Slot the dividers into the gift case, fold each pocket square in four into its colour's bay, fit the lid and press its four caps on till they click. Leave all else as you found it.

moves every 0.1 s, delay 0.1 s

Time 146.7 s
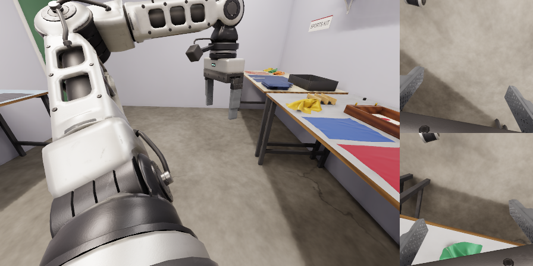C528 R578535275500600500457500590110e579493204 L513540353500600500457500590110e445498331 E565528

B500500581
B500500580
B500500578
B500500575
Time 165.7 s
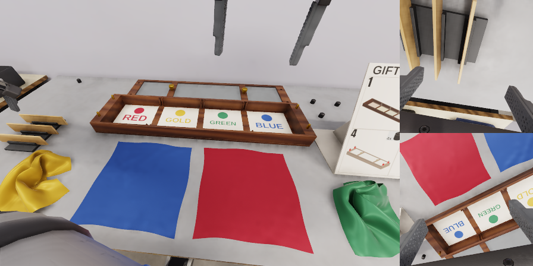C546 R522528318500600500406500534110e573486268 L350580334460592503490499401110e375535261 E520546

L498502502501498501500
hold
hold
hold
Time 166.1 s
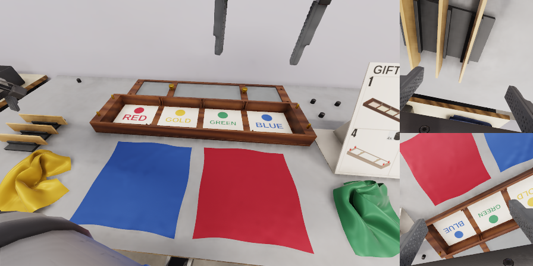C546 R522528318500600500406500534110e572485268 L350580335458591503493500400110e375535261 E520546

E504500
E522500
E545500
E560500
E552500
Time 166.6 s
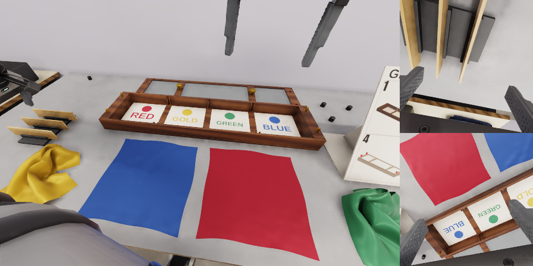C546 R532528315500600500410500544110e576485259 L363580351459591508481500402110e379535275 E527546

hold
hold
hold
hold
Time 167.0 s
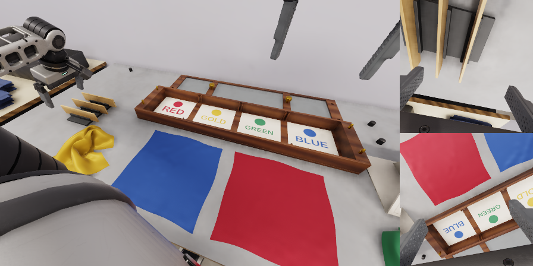C546 R544528309500600500418500557110e580485248 L381580370460591514468500405110e387535292 E535546

hold
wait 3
R497501501500500502500
R492502502500501505500
R487504503501503508500
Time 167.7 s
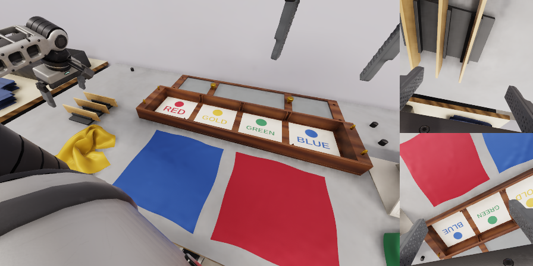C546 R542528310496600500418497557110e580486249 L382580370460591514467500405110e387535292 E535546

R482504504501504511500e504502501
R477504506501504514500e504503502 Le500502500
R472503507500506518500e505507503
R468501508500508521500e506509504
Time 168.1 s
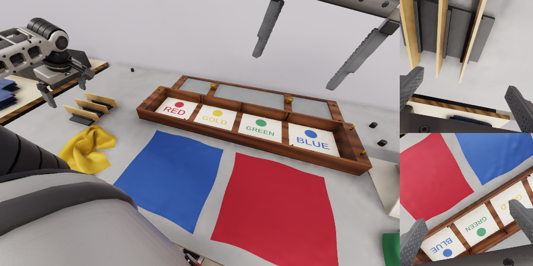C546 R532531312476597502425480563110e582489250 L382581370461591514467500406110e387536292 E535546

R465497509499510524500e507510504
R462492511498512527500e507512504
R461487513496514530500e508514505
R462481515494517532500e509515505
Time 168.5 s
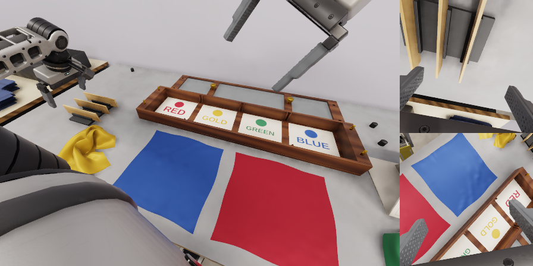C546 R516527317440580506451457576110e585494252 L382581370460591514467500405110e387536292 E535546

R466475519491519535500e509516505
R472469523488521537500e509518505
R481466529485523538500e509519505
R491465533481525539500e510520504
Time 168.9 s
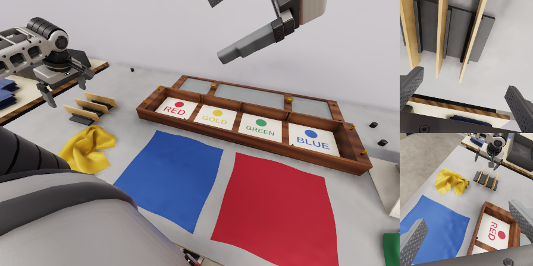C546 R503515327411541520502460592110e588501254 L382581370460591514467500405110e387536292 E535546

R503466539478526540500e510521503
R515472544474527541500e510523503
R527481548471528542500e509524503
R538493549468528542500e509524502
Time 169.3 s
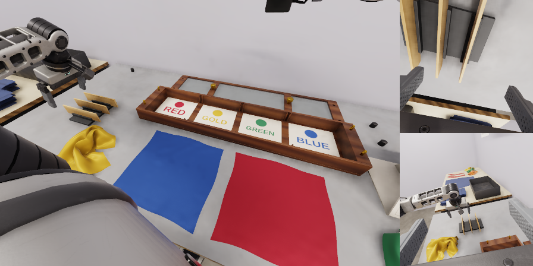C546 R509503346413499550549514586110e592510256 L382581370460591514467500405110e387536292 E535546

R547509548465528541500
R552526545462528540500
R555542539460527539500
R555554531460527536500e506522499
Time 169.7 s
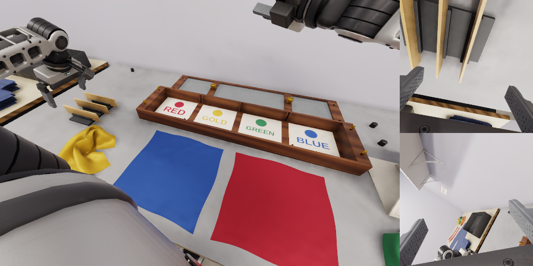C546 R530513365446495584545582534110e595520256 L382581370461591514467500405110e387536292 E535546

R555562522461527532500
R554562513463526525500e503511499
R551551504466524517500e501503500
R546540496470520511500e500494500
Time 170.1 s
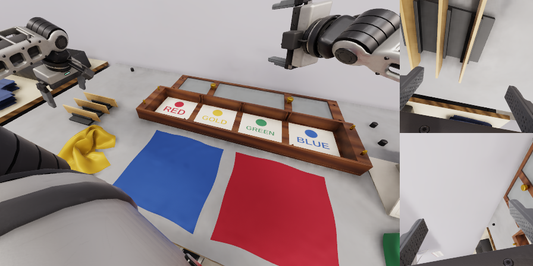C546 R554538371478531592510595470110e597525255 L382581370460591514467500405110e387536292 E535546

R540530490473516507500
R534523485474513506500
R526518481476509507500e499487498
R520516477477507509500e500488497
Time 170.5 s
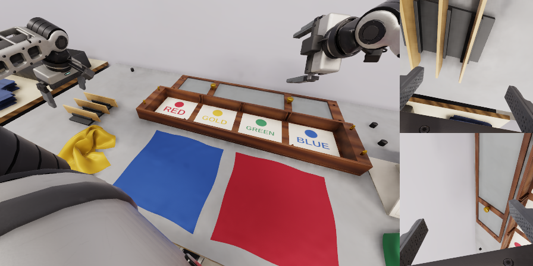C546 R569549365489563577491576436110e597521255 L382581370460591514467500405110e387536292 E535546

R515516474477506510500e499492500
R509518472478504512500e501496498
R504519471478503514500e501500499
R502519470479503515500e502504499
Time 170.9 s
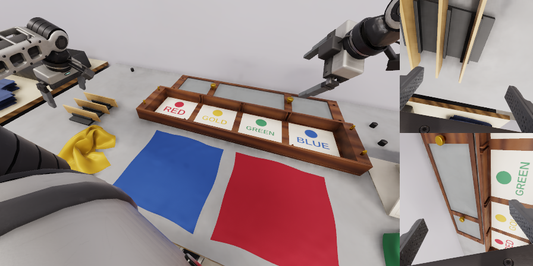C546 R574557353481583552474547416110e597519254 L382581370460591514467500405110e387536292 E535546

R499518471481503515500e503506499
R497516472482502514500e503507498
R497513475484501513500e503509498
R497511479487501511500e503508498
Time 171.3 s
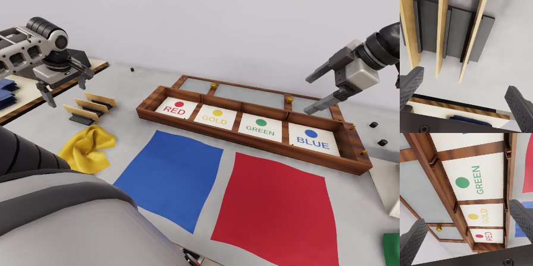C546 R573564341463588530465516408110e599522253 L382581370461591514467500405110e387536292 E535546

R497508483490501509500e502504500
R497505487492500507500e501504499
R499502491495500504500
R500501496497500502500
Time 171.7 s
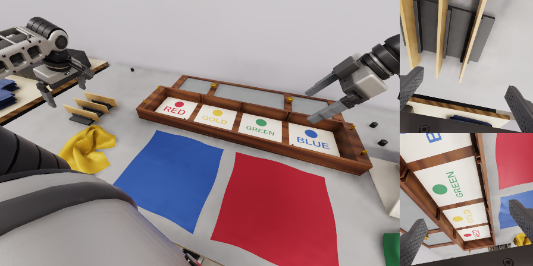C546 R572566335454587519463501407110e600524252 L382581370460591514467500405110e387536292 E535546

R499500499
R499500500
hold
hold
L498511502500500501460
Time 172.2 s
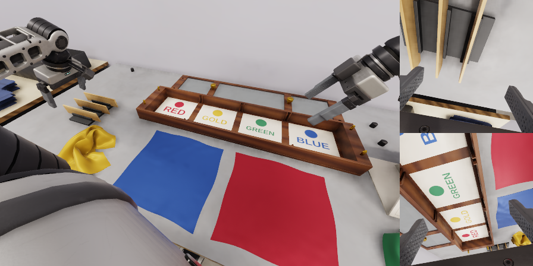C546 R572566335454587518463500407110e600524253 L382581370460591514467500405110e387536292 E535546

L497520503500500501460
L498517502500500500460
L500510501500500500460
L501507500501500500460
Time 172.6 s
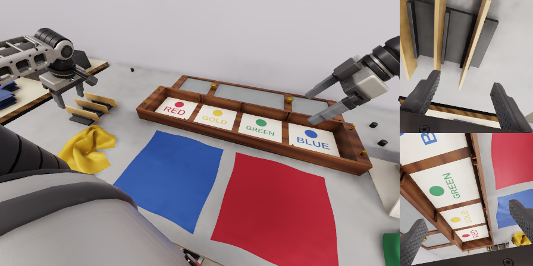C546 R572566335454587518463500407110e600524253 L381587371460591513468500405055e388536293 E535546

L500507500
L500508500
L500508500
L500510500
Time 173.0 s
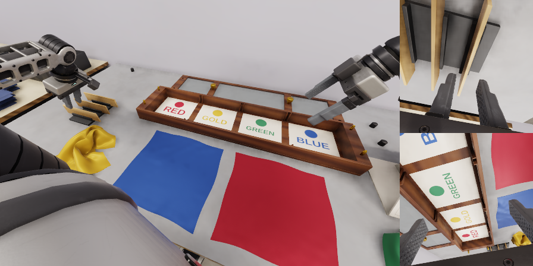C546 R572566335454587518463500407110e600524253 L381591371460590514467500405029e388536293 E535546

L500514500
L500515500
L500515500
L500513500
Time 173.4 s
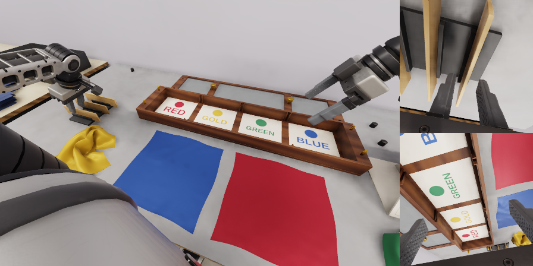C546 R572566335454587518463500407110e600524253 L381597371460590514468500405029e388535294 E535546

L500509500
L500505500
hold
hold
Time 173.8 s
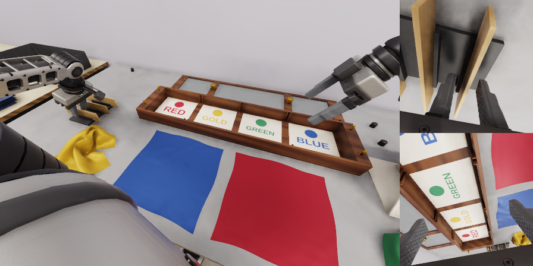C546 R572566335454587518463500407110e600524253 L381600371460590514468500405029e388535294 E535546

L500500500500500500471
hold
hold
hold
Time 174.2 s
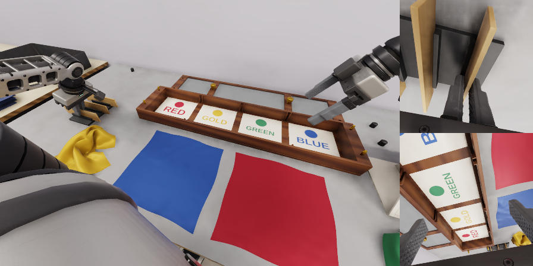C546 R572566335454587518463500407110e600524253 L381600371460590514468500405004e388535294 E535546

hold
hold
L500492500
L500485500
L500483500
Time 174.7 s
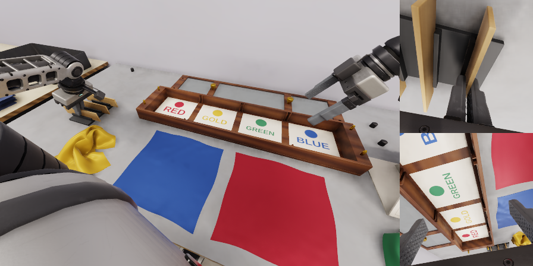C546 R572566335454587518463500407110e600524253 L381598371460590514468500405004e388535294 E535546

L500482500
L501477500
L503472500e500503499
L507472501
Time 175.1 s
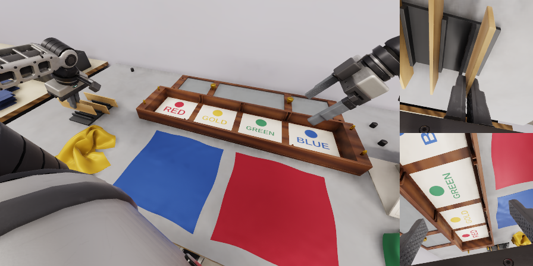C546 R572566335454587518463500407110e600524253 L381589371460590514467500405004e387536293 E535546

L511476501499501500500
L518482501499507501500
L525488502500513500500
L530493503500515500500
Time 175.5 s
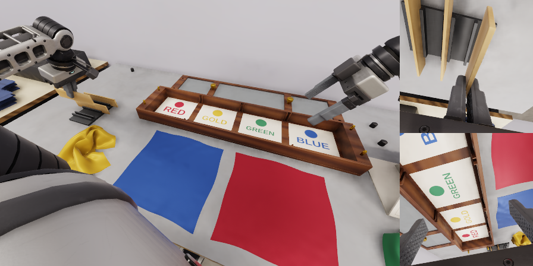C546 R572566335454587518463500407110e600524253 L388579371460590517461500408004e388535294 E535546

L534497503500516500500
L538499503500516500500
L539500502500516499500
L539500502500516499500
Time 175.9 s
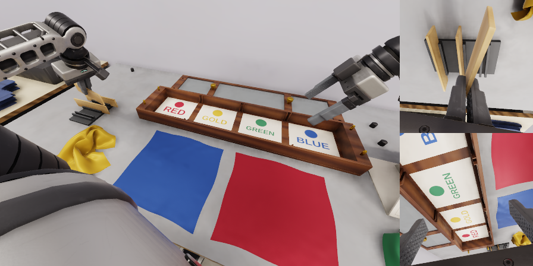C546 R572566335454587518463500407110e600524253 L403578373466590526440500420004e389535295 E535546

L539500502500516500500
L539500503500516500500
L539500503499516500500
L539500502499515500500
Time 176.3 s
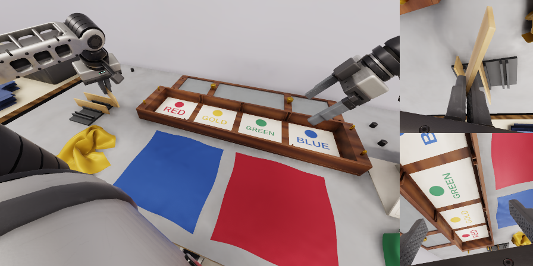C546 R572566335454587518463500407110e600524253 L420578374473590533422500437004e391534300 E535546

L539500502500515499500
L539500502500516499500
L539500501500516500500
L539500501500516500500
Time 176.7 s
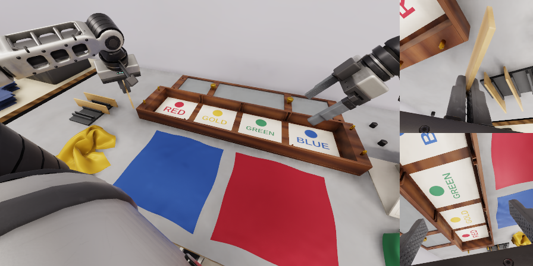C546 R572566335454587518463500407110e600524253 L438578375482591538409500458004e395533306 E535546

L539500502500516500500
L540500502500516500500
L540500502500516499500
L539500501500516499500
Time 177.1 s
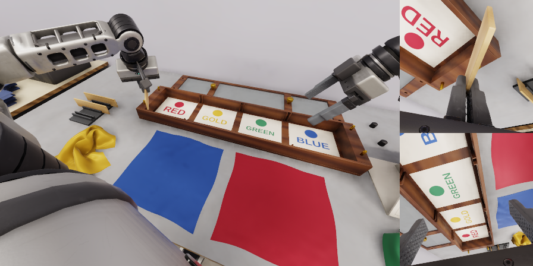C546 R572566335454587518463500407110e600524253 L455578376492591542402499481004e401532313 E535546

Re500500499 L539499501500515500500e516494516
L539499501500515500500
L539499501500516500500
L538501501500516500500
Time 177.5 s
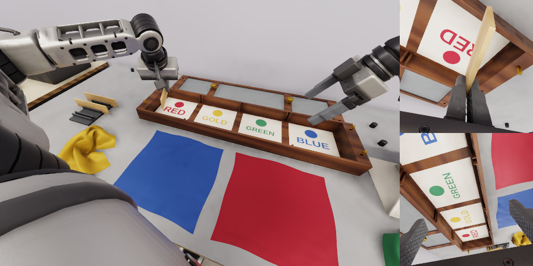C546 R572566335454587518463500407110e600524253 L473577376502591542400499505004e409530321 E535546

L537501501500516499500
L533503500500516499500
L528505500500515500500
L521508500500509500500
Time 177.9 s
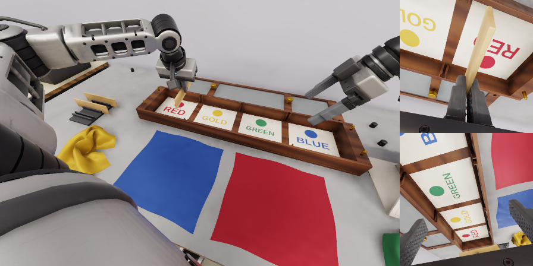C546 R572566335454587518463500407110e600524253 L488579376512591540404500529004e416529326 E535546

L514510500
L507513500
L504515500
L501516501
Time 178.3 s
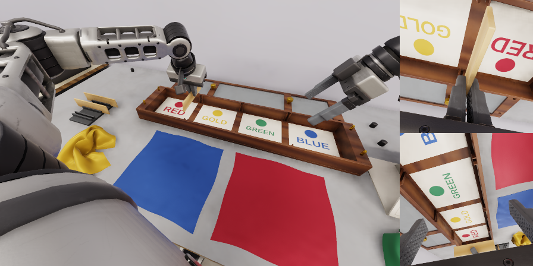C546 R572566335454587518463500407110e600524253 L494584376514591540406500534004e419531328 E535546

L500516500
L500510500e501499500
hold
hold
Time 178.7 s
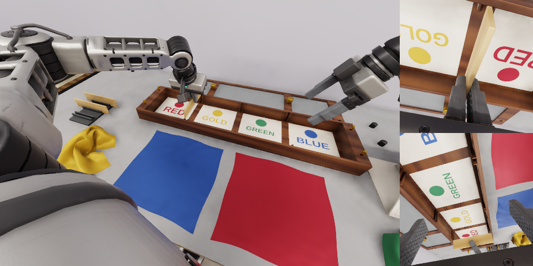C546 R572567335454587518463500407110e600524253 L494590377514591540406500534004e420532328 E535546

hold
L500501501
L500502503
L500504503
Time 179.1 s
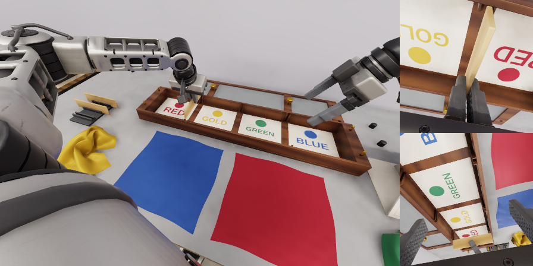C546 R572567335454587518463500407110e600524253 L494590377514591540406500534004e420532328 E535546

L500506501
L500507500
L500507500
L499505500
